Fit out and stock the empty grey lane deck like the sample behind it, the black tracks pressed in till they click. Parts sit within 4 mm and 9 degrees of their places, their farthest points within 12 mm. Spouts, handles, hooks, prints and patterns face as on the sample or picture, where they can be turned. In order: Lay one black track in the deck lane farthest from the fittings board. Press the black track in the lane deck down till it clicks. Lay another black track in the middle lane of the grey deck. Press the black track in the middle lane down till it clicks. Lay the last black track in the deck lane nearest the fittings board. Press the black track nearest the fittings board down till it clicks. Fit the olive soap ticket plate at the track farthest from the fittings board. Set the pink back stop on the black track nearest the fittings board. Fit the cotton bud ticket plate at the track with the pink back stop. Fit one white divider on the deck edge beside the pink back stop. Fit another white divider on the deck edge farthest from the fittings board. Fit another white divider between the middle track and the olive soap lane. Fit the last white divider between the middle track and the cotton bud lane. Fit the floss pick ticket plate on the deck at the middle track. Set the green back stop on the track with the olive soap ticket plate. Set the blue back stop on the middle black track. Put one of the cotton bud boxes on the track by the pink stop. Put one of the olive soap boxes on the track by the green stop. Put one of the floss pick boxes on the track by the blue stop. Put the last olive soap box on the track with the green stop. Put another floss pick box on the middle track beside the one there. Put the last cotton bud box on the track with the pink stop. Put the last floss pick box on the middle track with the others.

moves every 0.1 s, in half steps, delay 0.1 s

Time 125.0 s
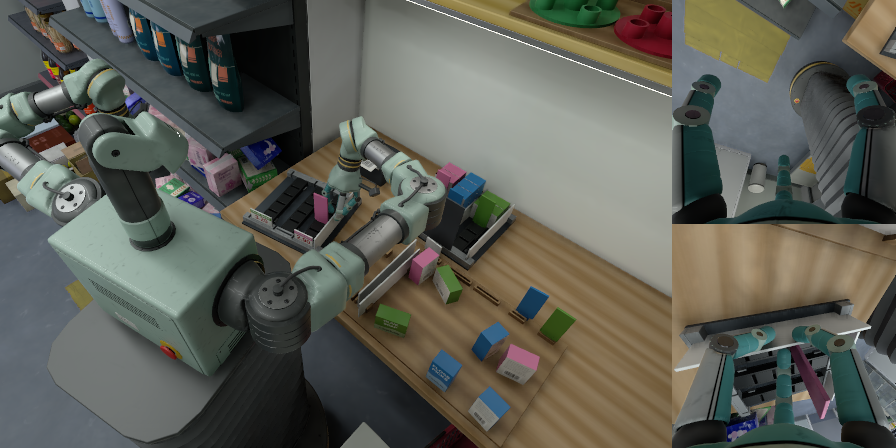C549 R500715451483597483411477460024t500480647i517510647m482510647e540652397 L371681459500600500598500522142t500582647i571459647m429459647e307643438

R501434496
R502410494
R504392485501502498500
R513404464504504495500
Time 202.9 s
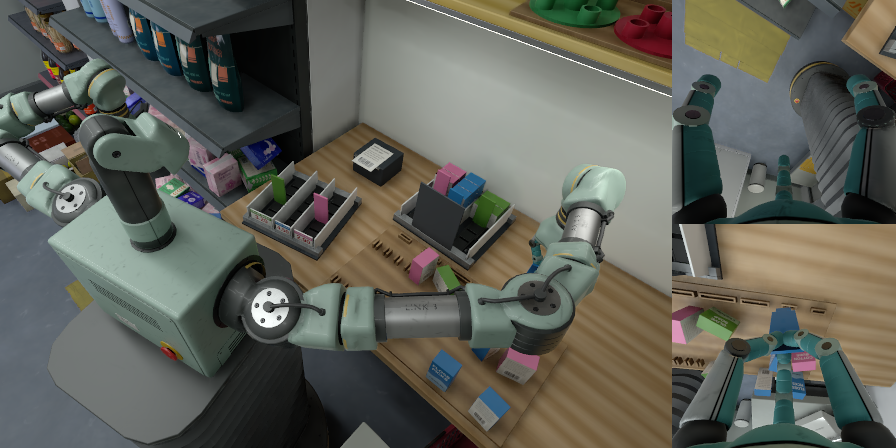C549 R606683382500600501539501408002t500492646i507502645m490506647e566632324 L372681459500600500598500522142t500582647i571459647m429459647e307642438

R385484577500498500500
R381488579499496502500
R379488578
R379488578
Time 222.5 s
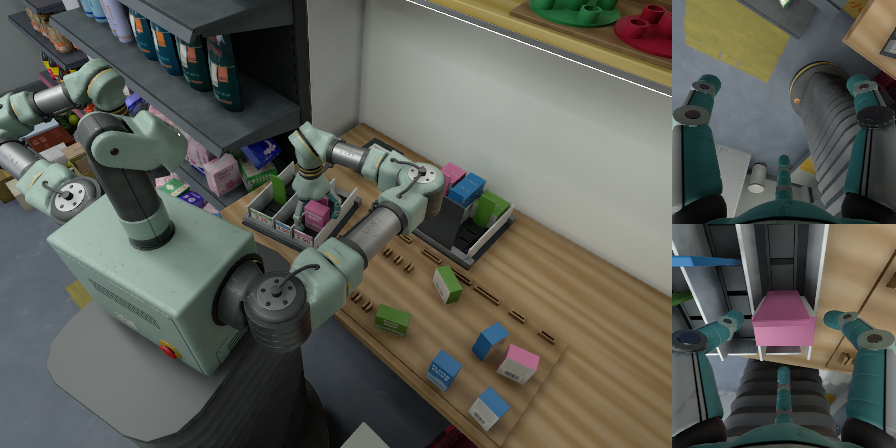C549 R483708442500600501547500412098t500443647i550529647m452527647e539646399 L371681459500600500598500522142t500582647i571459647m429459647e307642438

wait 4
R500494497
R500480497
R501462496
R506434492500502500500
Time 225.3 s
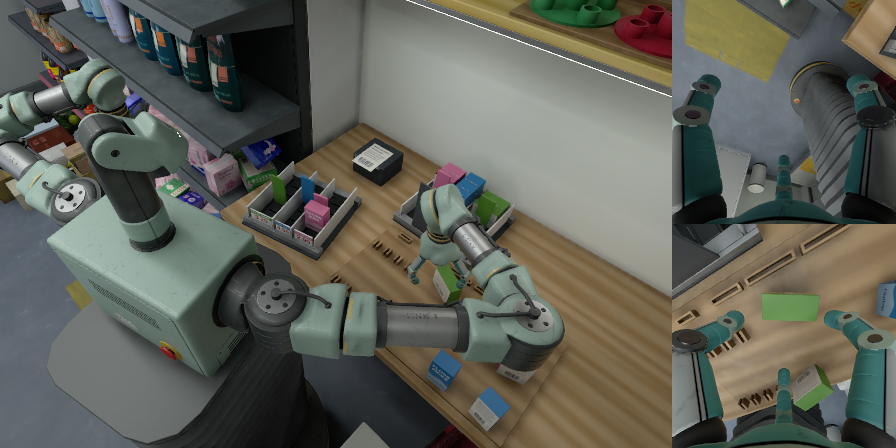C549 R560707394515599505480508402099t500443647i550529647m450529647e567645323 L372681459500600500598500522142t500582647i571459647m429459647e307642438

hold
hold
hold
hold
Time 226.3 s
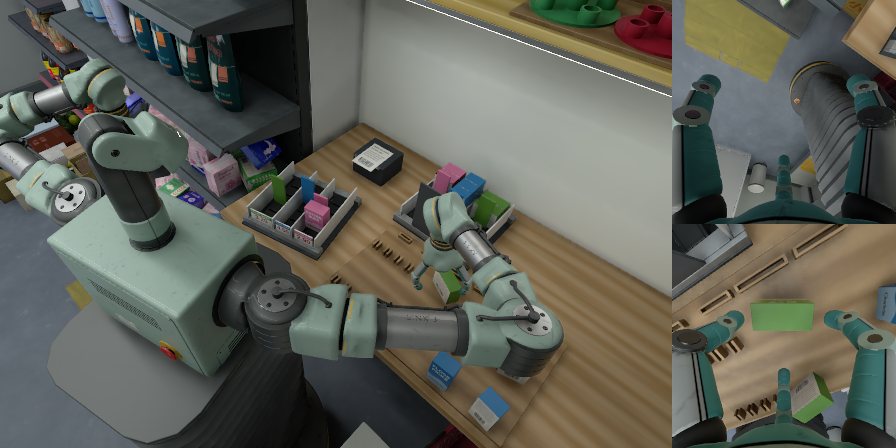C549 R562711394516599505479508403099t500443647i550529647m450529647e567646322 L371681459500600500598500522142t500582647i571459647m429459647e307642438

hold
R500508500
R499520502503500500500
R499530502
R500528500
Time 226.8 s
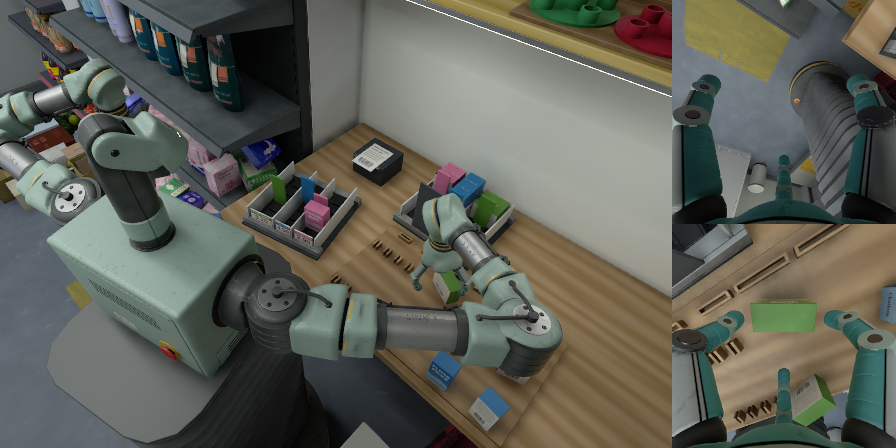C549 R562713394516599505479509403099t500443647i550529647m450529647e567647322 L371681459500600500598500522142t500582647i571459647m429459647e307642438

R501518498
R501508498
hold
hold
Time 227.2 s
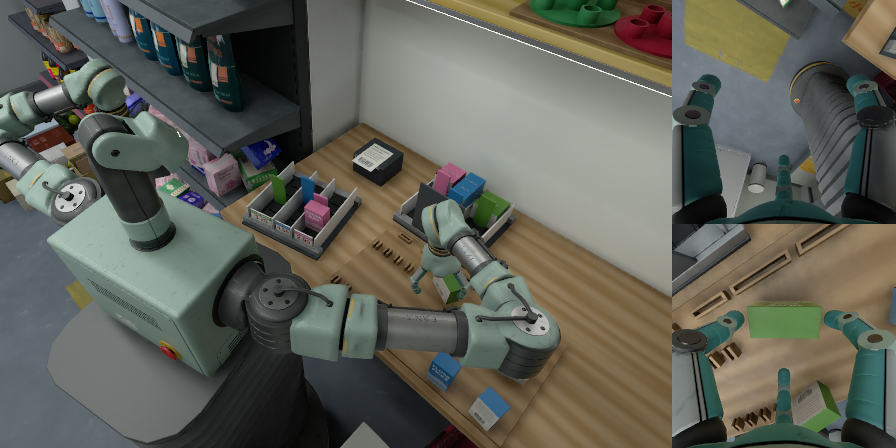C549 R562716394516598506479509403099t500443647i550529647m450529647e567648322 L372681459500600500598500522142t500582647i571459647m429459647e307642438

hold
Rt500505500i497498500m503498500
Rt500513500i490494500m510494500
hold
Ri490494500m510494500
Rt500500499i499498500m501500500
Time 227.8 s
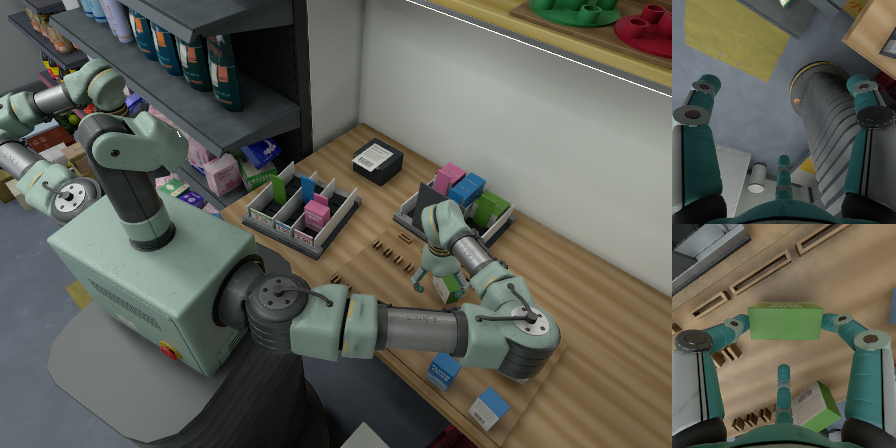C549 R562717394516598506479509403083t500451647i544527647m459524647e567649323 L371681459500600500598500522142t500582647i571459647m429459647e307642438

Rt500503499i495495499m503498499
Rt500508499i491492499m506496499
Rt500510499i490492498m508495498
R498494499t500512498i488490498m509495498
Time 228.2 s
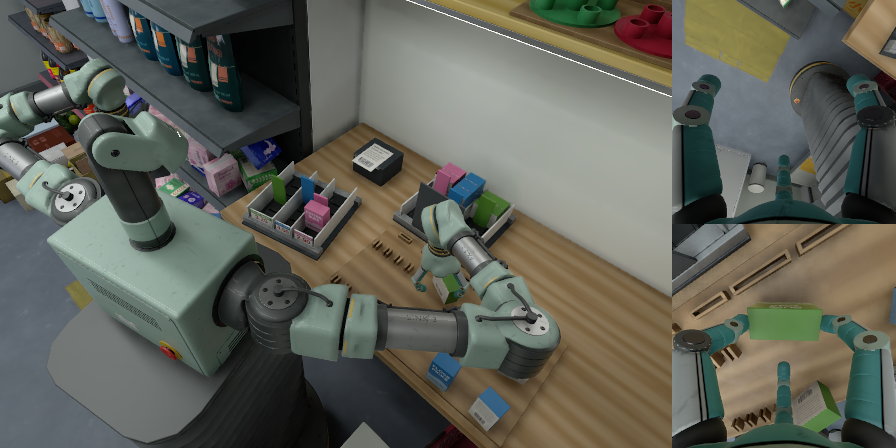C549 R562717394516598506479509403078t500451647i542527647m464520646e567649323 L371681459500600500598500522142t500582647i571459647m429459647e307642438

R497482498t500512499i488489498
R494464498500502500500i490487498
R479444501500510500500t500511499
R457430506500522500500
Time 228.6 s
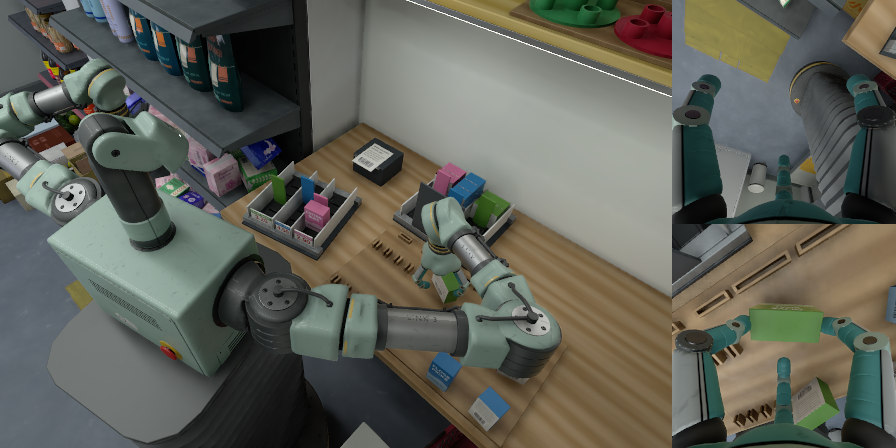C549 R562714394516598506478509403071t500453647i541528646m471516644e567648322 L372681459500600500598500522142t500582647i571459647m429459647e307642438

R420436513500538500500
R391448521500552500500i491485498
R374462530500564500500
R368468541500570500500e491488636
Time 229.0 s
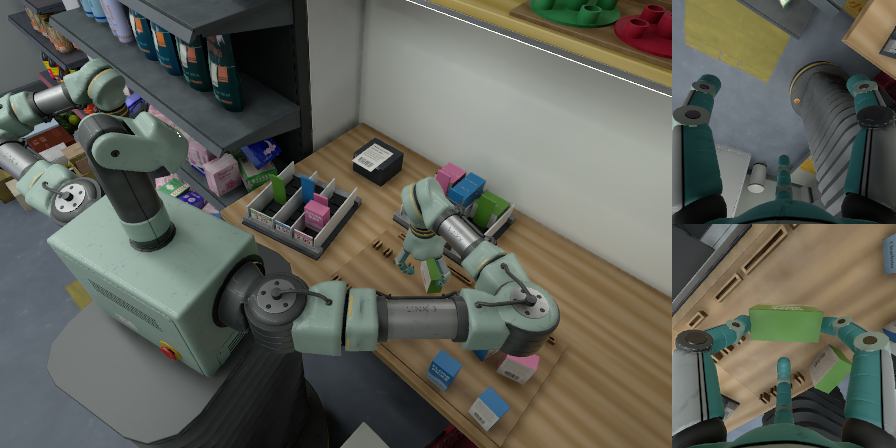C549 R549704397517598502457509410071t500452647i541528646m471516644e568645329 L372681459500600500598500522142t500582647i571459647m429459647e307642438

R372470554500574500500e480490653
R379470565500574500500e469498662
R387468578500576500500e456504662 Le502498501
R392468585500576500500
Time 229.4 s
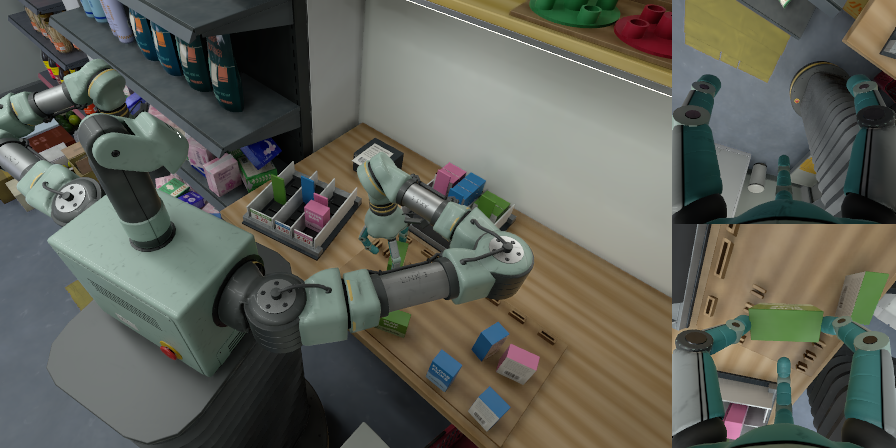C549 R528699406517598495425510435071t500452647i542527646m471516644e565643353 L371681459500600500598500522142t500582647i571459647m429459647e307642438

R395470590500576500500
R397468592500574500500i491485498
R398468593500574500500
R399470591502574501500e416496615
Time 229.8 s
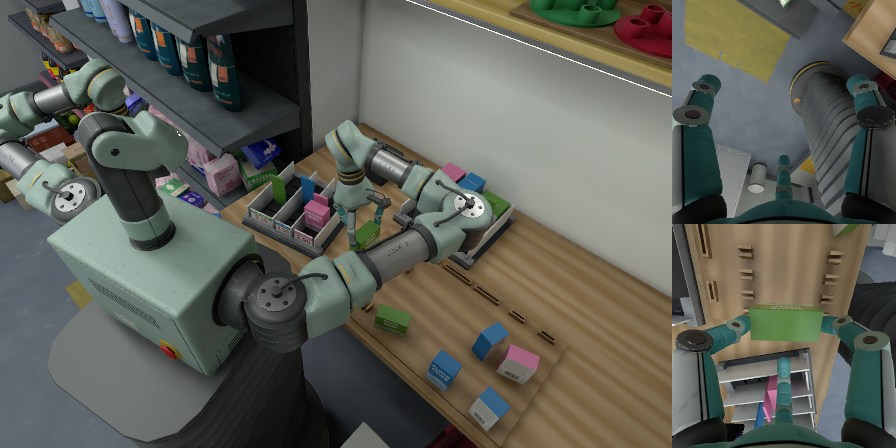C549 R510694421513598488404510473071t500452647i542527646m471516644e555644378 L371681459500600500598500522142t500582647i571459647m429459647e307642438

R399470591502574501500e415492604
R402468591502574501500e410480594
R401468592500574500500 Le503500502
R402470591501574498500
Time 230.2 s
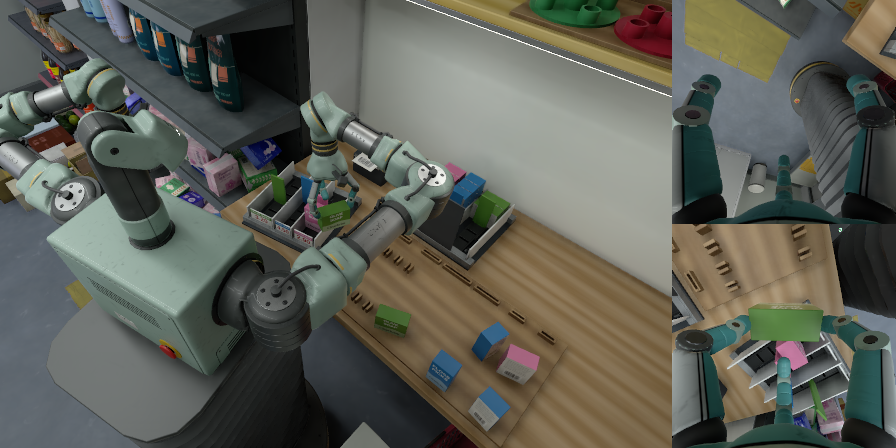C549 R493689437507598483402509515071t500452647i542527646m471516644e541642396 L371681459500600500598500522142t500582647i571459647m429459647e307642438

R399466591501576498500i491485498
R401468590503576500500e392486572
R399474588502574501500
R402480588503574500500
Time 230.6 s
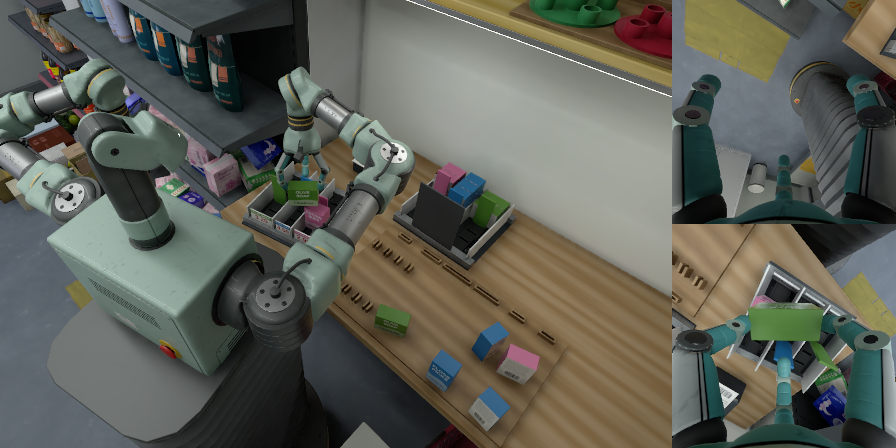C549 R476685453500598482417510555072t500452647i543527646m471516644e524640410 L371681459500600500598500522142t500582647i571459647m429459647e307642438

R407506585503568500500
R419538573503562500500
R442568551502544501500
R466580529502526501500
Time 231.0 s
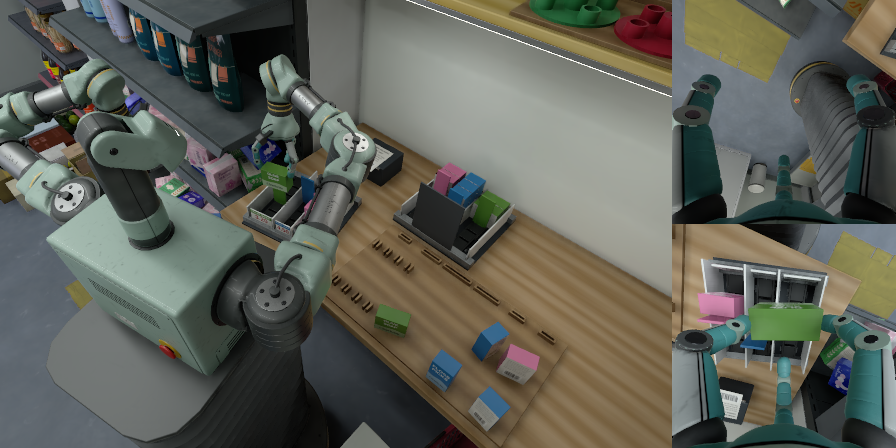C549 R460687467493598483444510582072t500452647i543526646m471516644e506641418 L371681459500600500598500522142t500582647i571459647m429459647e307642438

R487570510502512501500
R496552502
R500528497
R501512496
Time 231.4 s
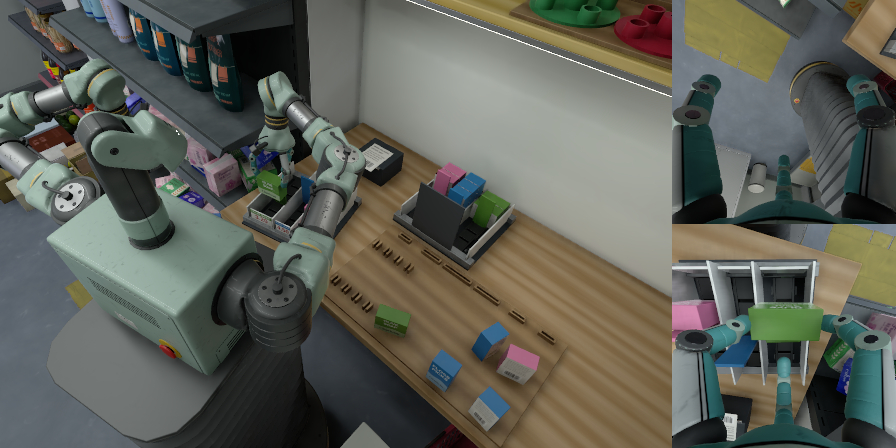C549 R458698470491598484451510587072t500452647i543526646m471516644e501650420 L371681459500600500598500522142t500582647i571459647m429459647e307642439

hold
hold
hold
hold
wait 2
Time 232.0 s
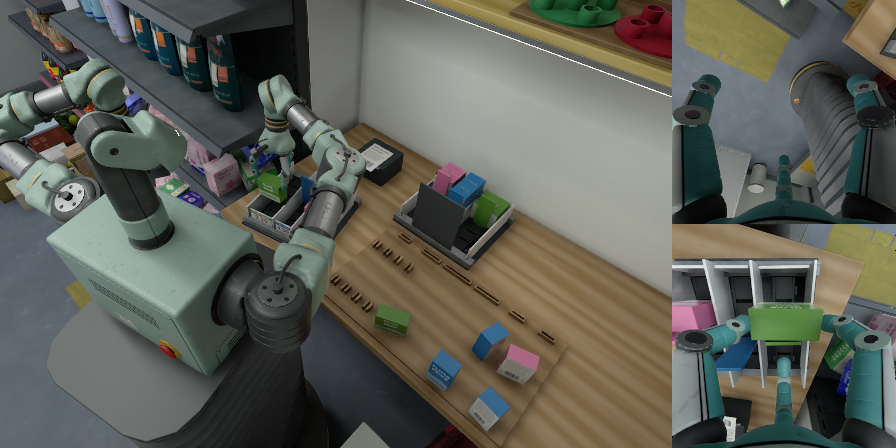C549 R458699470491598485451509587072t500452647i543526646m471516644e501652420 L371681459500600500598500522142t500582647i571459647m429459647e307642438

R502496494
hold
hold
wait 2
R502510497501498498500
